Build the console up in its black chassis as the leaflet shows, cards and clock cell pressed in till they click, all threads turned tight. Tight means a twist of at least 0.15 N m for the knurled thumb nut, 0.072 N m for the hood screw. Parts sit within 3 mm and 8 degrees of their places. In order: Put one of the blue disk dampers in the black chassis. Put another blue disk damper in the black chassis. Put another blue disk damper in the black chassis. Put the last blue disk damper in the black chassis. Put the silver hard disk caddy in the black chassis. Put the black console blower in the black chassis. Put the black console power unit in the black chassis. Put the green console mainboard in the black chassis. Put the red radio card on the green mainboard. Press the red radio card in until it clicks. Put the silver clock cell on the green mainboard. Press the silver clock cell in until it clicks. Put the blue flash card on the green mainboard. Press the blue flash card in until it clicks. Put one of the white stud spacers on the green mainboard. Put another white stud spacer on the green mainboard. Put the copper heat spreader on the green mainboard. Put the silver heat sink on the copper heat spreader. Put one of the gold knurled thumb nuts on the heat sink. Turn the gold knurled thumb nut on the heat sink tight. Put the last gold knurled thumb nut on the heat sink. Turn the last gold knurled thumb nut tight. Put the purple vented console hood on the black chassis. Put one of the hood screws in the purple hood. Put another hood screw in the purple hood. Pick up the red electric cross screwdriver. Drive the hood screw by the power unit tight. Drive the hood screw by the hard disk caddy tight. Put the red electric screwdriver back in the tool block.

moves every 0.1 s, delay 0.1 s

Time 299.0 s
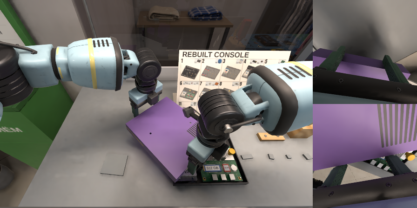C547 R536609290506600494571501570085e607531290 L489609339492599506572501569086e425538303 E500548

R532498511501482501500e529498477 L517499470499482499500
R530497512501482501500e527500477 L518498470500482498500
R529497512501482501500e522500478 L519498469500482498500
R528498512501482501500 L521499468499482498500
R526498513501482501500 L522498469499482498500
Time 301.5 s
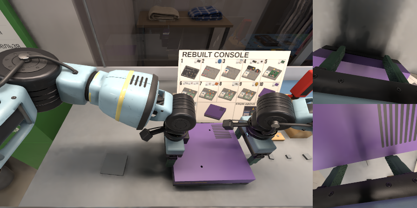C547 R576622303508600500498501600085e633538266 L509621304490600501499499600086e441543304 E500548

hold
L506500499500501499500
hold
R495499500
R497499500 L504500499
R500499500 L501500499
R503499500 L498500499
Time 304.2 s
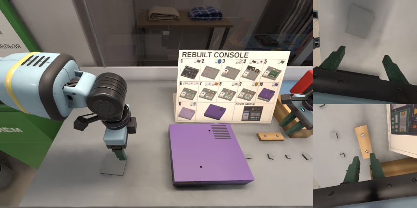C547 R621615321500600500500500600024e641541249 L474606304498600501500499600085e400534295 E500548

R500510501
hold
hold
R500507500
R500513500 L500500500
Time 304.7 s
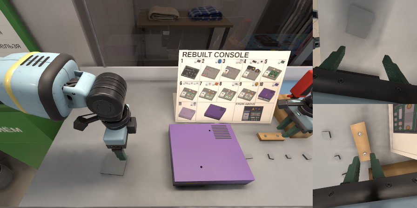C547 R622620321500600500500500600024e641541250 L475606304498600501500499600085e400534295 E500548

R500515500
R500513500
R500509500
hold
hold
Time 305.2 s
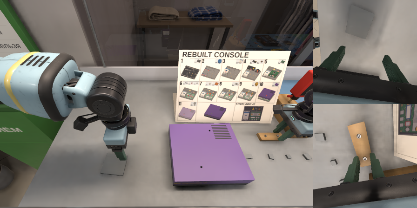C547 R622627321500600500500500600024e640543252 L475606304498600501500499600085e400534295 E500548

R500500500500500500476
hold
hold
hold
hold
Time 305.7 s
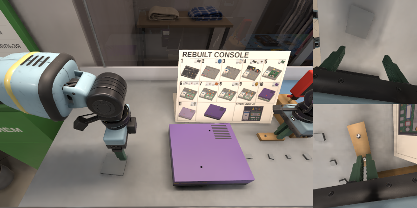C547 R622627321500600500500500600008e640543252 L475606304498600501500499600085e400534295 E500547

hold
R499490500
R498478499
R493462497
R485453494
R469461488
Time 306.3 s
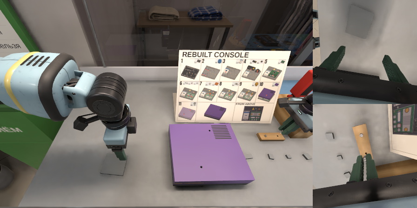C547 R620615321500600500500500600008e641541249 L474606304498600501500499600085e400534295 E500548

R454476481e501491497
R445490478499499500500e498492504
R441497478e496494511
R440500477e493494517
R440502476e490494523
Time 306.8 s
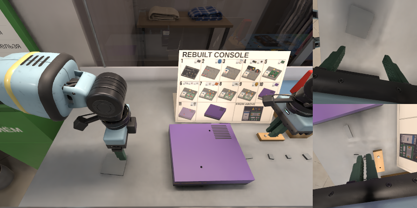C547 R594606310501600500499500600008e641537249 L475606303498600501500499600085e400534295 E500547

R440500477e486491528
R441501477e482491533
R440500477500499501500e477488537
R440502476e470489542
R440500477e462491545
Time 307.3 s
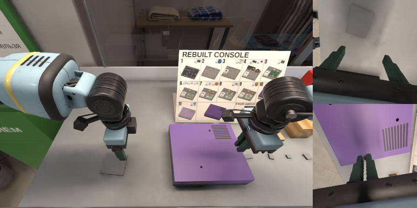C547 R562606297500600500498500600008e632532266 L474606303498600501500499600085e400534295 E500547

R442500478e457491544
R450501481e459493537
R462501485
R479507491
R492510497
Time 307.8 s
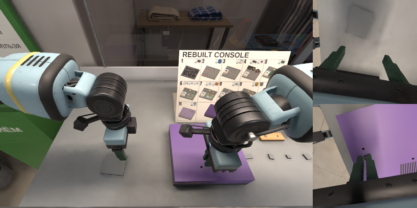C547 R536606287500600500498500600008e611528287 L475606304498600501500499600085e401534295 E500547

R499508500
hold
hold
hold
R500506500
R500512500
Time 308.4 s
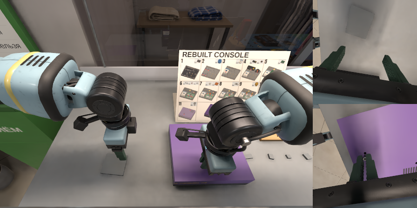C547 R535609287500600500498500600008e609530289 L475606304498600501500499600085e401534295 E500547

R500513500
R500510501
hold
R500502500
hold
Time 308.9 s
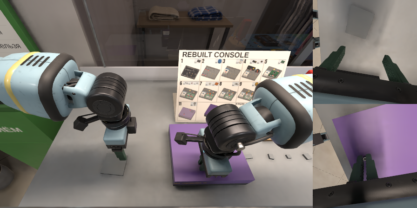C547 R535614287500600500498500600008e608533290 L475606304498600501500499600085e400534295 E500547

hold
R500501500
R500502500500500500510
R500502500500500500506
hold
hold
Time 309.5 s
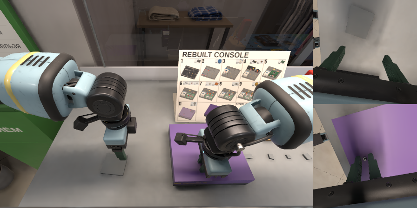C547 R535615287500600500498500600014e608534290 L475606304498600501500499600085e400534295 E500547

R500498500
R500491500
R503483501
R512483505e514487488
R524488511500500500503
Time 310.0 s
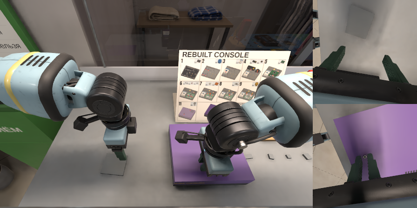C547 R536611287500600500498500600014e610532289 L475606304498600501500499600085e400534295 E500548

R539494517
R551498523500500500504
R556500525e539506459
R557500526500500500506e534506459
R556500526e527508463
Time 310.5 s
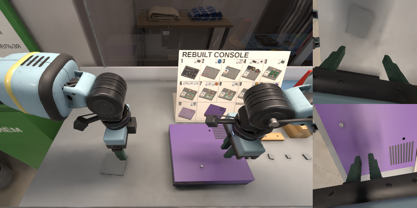C547 R557608297499600500498500600018e628531272 L474606303498600501500499600085e400534295 E500547

R556500526500501499500e520507469
R557501525e516507473
R557500526500500499503
R556500526
R554503525
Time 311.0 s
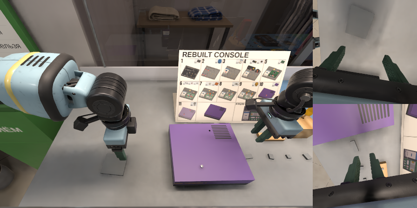C547 R588608311499600499499501600023e639536255 L474606304498600501500499600085e400534295 E500548

R545515521
R534527516
R519529509
R507524504e498503505
R500514501501501500500e499500502
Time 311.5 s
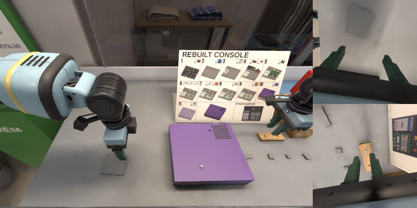C547 R609617321499600499499501600023e640540253 L474606304498600501500499600085e400534295 E500547

hold
hold
R500500500
R500501500
R500506501
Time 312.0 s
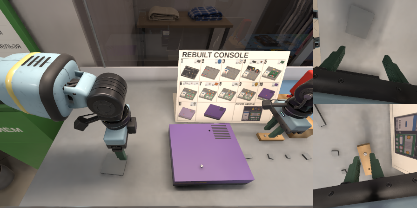C547 R610621321499600500500500600023e639540254 L474606304498600501500499600085e401534295 E500547

R500511501
R500514500
R500514500
R501508500
R500503500
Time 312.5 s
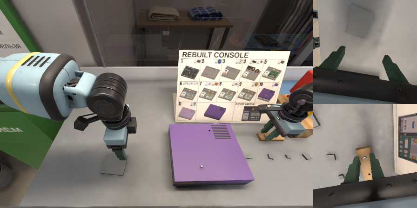C547 R609627321499600500500500600023e639542256 L475606304498600501500499600085e401534295 E500548

hold
R500500500500499500477
hold
hold
hold
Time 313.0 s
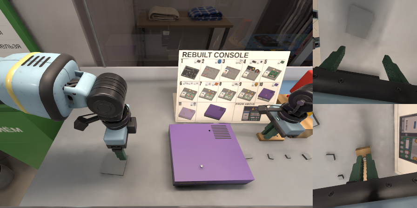C547 R610627321499600500499500600008e639542256 L475606304498600501500499600085e401534295 E500547

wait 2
R500490500
R499477500
R495460500
R489449500e501485496
R473451500e497483504
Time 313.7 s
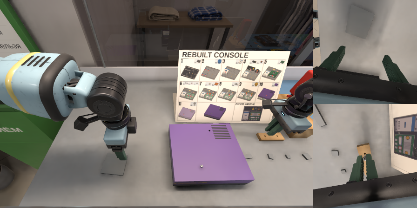C547 R609618321499600500499500600008e639540254 L474606304498600501500499600085e400534295 E500548

R456463499e492484514
R444479499e486484524
R439493499
R436499500
R436501500
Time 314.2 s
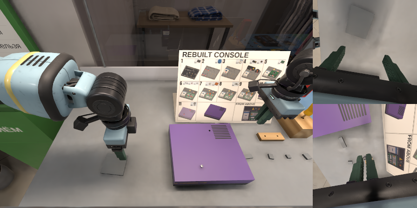C547 R585601321500600500499500600008e634532263 L475606304498600502500498600085e401534295 E500547

R437500499500499500500e467490538
R441501499e467489534
R454506499
R470512499
R486516501
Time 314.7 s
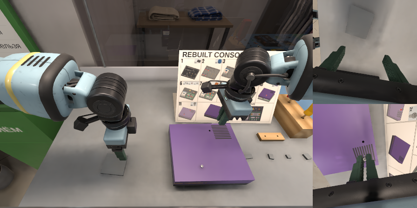C547 R554602320501600500498500600008e618527281 L475606303498600501500499600085e401534295 E500548

R496519501
R500514500
hold
hold
hold
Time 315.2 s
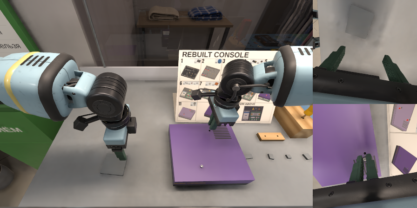C547 R550609320500600500498500600008e615531285 L475606304498600501500499600085e400534295 E500548

hold
R501506500
R501512500
R500513500
R500510500
R500505500
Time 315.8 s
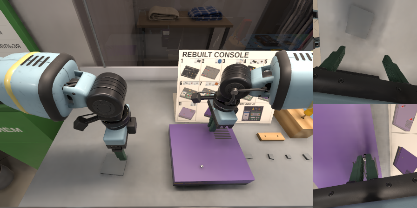C547 R550613320500600500498500600008e614532285 L475606304498600501500499600085e400534295 E500547

R500502500
R500500500
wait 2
R500501500
R500503500500500500510
R500503500500500500506
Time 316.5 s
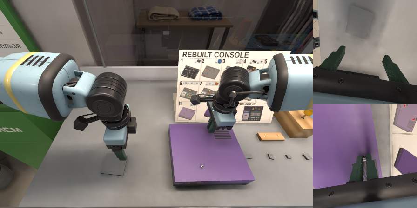C547 R550614320500600500498500600008e614533285 L475606304498600501500499600085e400534295 E500547

R500501500
hold
R500498500
R500490500
R502480500500501500503e502488496
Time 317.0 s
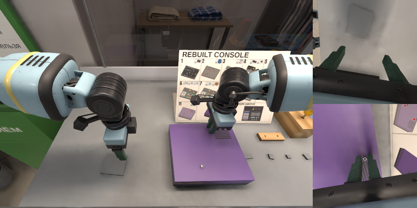C547 R550614320500600500498500600014e614534285 L475606304498600501500499600085e400534295 E500547

R510463503500505500500e510481488
R521449506500511500507e514478482
R537442511500519500500e521478474
R550440515500526500508e523483471
R556440517500529500500e520485471
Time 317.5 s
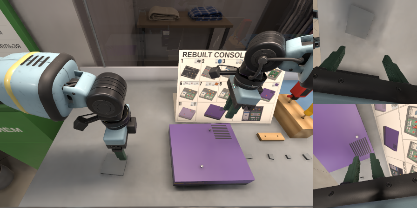C547 R563590324500600500520500598030e621524278 L475606304498600501500499600085e401534295 E500548

R558440518500530500508e514485476
R559447518499531500500e509490483
R559454518499531500507e505491488
R559471518500530499500e503494492
R559487518500530499508e502498496
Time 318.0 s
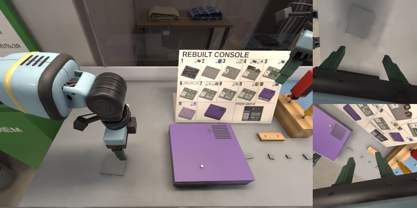C547 R591563333499600500565501576047e628518265 L475605303498600501500499600085e400534295 E500548

R559497519500531499500
R559500519500531499507
R558502518500530499500
R557502518500530499504
R547502515500525499500
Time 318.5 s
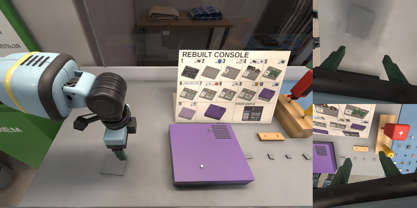C547 R625560343499600500597501524066e628518266 L474606303498600501500499600085e400534295 E500548

R535503511500518499500
R520507507500510498500
R507511503
R501508501
R501504500500500500500
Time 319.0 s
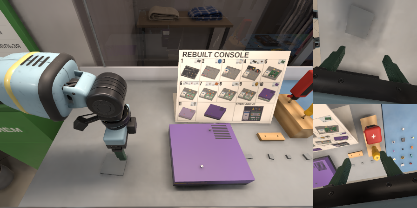C547 R637563347500600500600500501066e624520272 L475606303498600501500499600085e400534295 E500547

hold
R500500501
hold
hold
B501499500
B505495500
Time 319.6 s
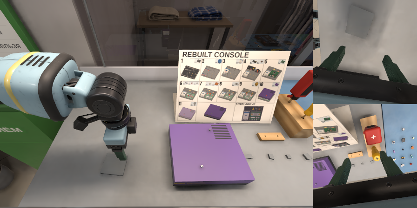C547 R638563347499600500600501501066e624521272 L475606304498600501500499600085e400534295 E500548

B512488500
B518482500
B519481500
B513487500
hold
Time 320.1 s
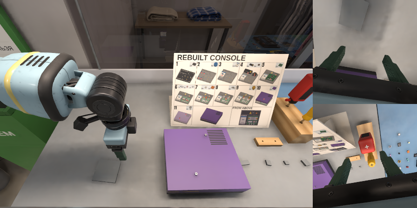C547 R638564347499600500600501501066e624521272 L474606303498600501500499600085e400534295 E500547

hold
hold
hold
hold
hold
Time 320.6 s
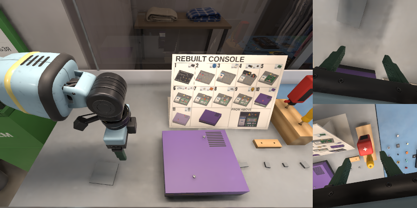C547 R638563347500600500600500501066e624521273 L475605304498600502500498600085e401534295 E500547

hold
hold
hold
hold
R501506500
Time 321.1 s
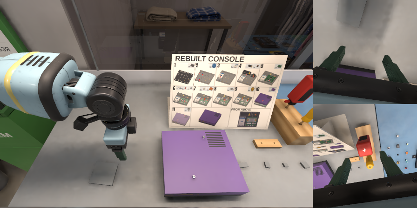C547 R638563347500600500600500501066e624521272 L475606304498600501500499600085e401534295 E500547

R500512500
R500515500
R501514500
R501509500
R500503500
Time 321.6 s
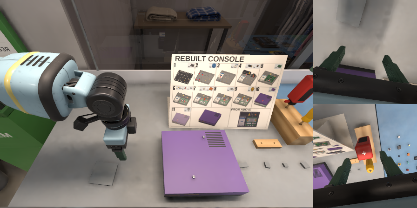C547 R638569347500600500600500501066e625523272 L475606303498600501500499600085e400534295 E500547

hold
hold
R500507500
R500515500
R500523500
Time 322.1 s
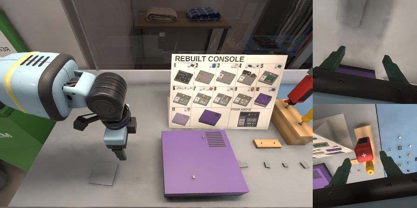C547 R638572347500600500600500501066e626524271 L475606304498600501500499600085e401534295 E500547

R500527500
R500530500
R500531500
R500525500
R500518500
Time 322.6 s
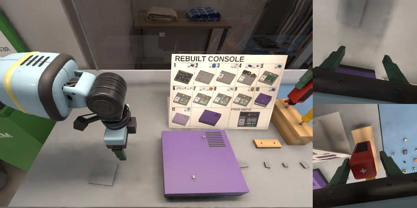C547 R638587347500600500600500501066e628530271 L475606303498600501500499600085e400534295 E500547

R500509500
hold
hold
R500500500500501500464
hold
hold
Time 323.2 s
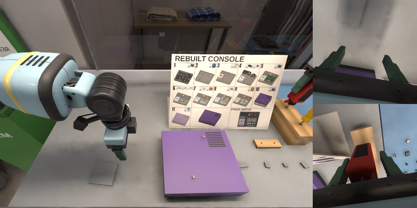C547 R638590347499600500600501500063e629532271 L475606304498600501500499600085e400534295 E500547

hold
hold
hold
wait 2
R500492500
R500481500
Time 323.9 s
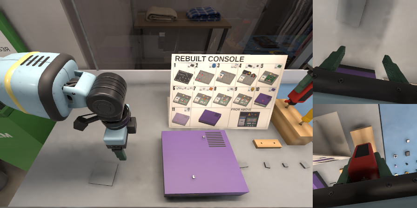C547 R638590347500600500600500500042e629532271 L475606303498600501500499600085e400534295 E500547

R499463500
R499450500
R497446499e491476505
R494453498e490478503
R482469494
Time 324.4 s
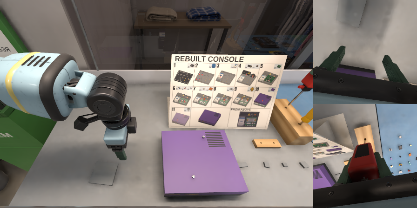C547 R637569348499600500600501500042e626525272 L474606304498600502500498600085e400535295 E500547

R469487488499500499500
R456491484
R448497481
R445499480
R443499480e503495492
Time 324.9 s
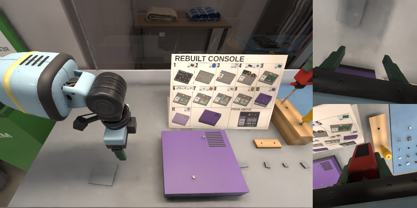C547 R616562339501600500600499500042e629519265 L474605303498600501500499600085e400534295 E500547

R444499480e500492495
R444499480e497494501
R444499481e494492504
R443501480e491492508
R443499480e488489510
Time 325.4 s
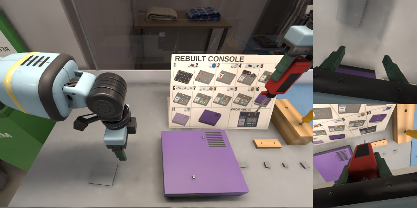C547 R587562329501600500600499500042e628516264 L474606303498600501500499600085e400534295 E500548

R444499480e485489513
R444498481e482486514
R444499481e479485515
R445499481e476485516
R450502482e476486515
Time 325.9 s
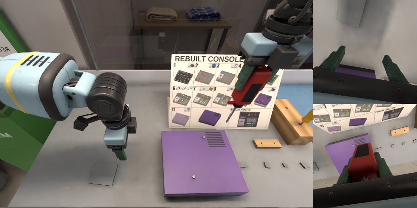C547 R557562318501600500600499500042e620509271 L475606303498600501500499600085e400534295 E500547

R463508487
R477516492
R490521496500500501500
R497519499
R500511500
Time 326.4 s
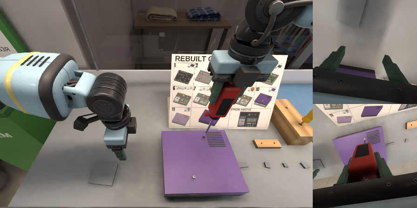C547 R543569313500600500600500500042e611507277 L475606303498600501500499600085e400534295 E500548

R500503500
hold
hold
R500502500
R500506500
R500507499
